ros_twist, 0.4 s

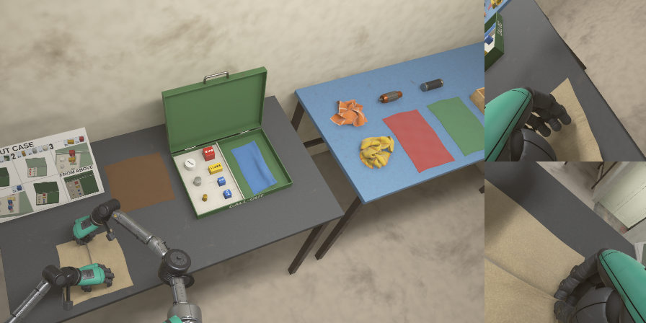R 630 -105 14, 2 6 -100, 18 98 7, 0, tips 16 44 122, 21 57 125, 4 54 125, -12 51 122, -28 53 110. L 438 -76 24, 0 -1 -100, 18 98 -1, 51, tips 15 -14 124, 21 -80 125, 4 -80 125, -13 -80 122, -28 -83 109. Base. Camera -136 -112 1637, 40 -37 -83, -53 -84 12

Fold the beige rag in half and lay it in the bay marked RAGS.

right_twist: {linear: {x: 0.000, y: 0.000, z: 0.000}, angular: {x: 0.00, y: 0.00, z: 0.00}}
right_gripper: {position: 0.000}
right_thumb: {thumb_x: 0.000, thumb_y: 0.000, thumb_z: 0.000}
right_index: {index_x: 0.000, index_y: 0.000, index_z: 0.000}
right_middle: {middle_x: 0.000, middle_y: 0.000, middle_z: 0.000}
right_ring: {ring_x: 0.000, ring_y: 0.000, ring_z: 0.000}
right_little: {little_x: 0.000, little_y: 0.000, little_z: 0.000}
left_twist: {linear: {x: 0.001, y: 0.001, z: -0.008}, angular: {x: 0.00, y: 0.01, z: 0.00}}
left_gripper: {position: 0.052}
left_thumb: {thumb_x: 0.000, thumb_y: 0.000, thumb_z: 0.000}
left_index: {index_x: 0.000, index_y: 0.000, index_z: 0.000}
left_middle: {middle_x: 0.000, middle_y: 0.000, middle_z: 0.000}
left_ring: {ring_x: 0.000, ring_y: 0.000, ring_z: 0.000}
left_little: {little_x: 0.000, little_y: 0.000, little_z: 0.000}
cmd_vel: {linear: {x: 0.000, y: 0.000}, angular: {z: 0.000}}
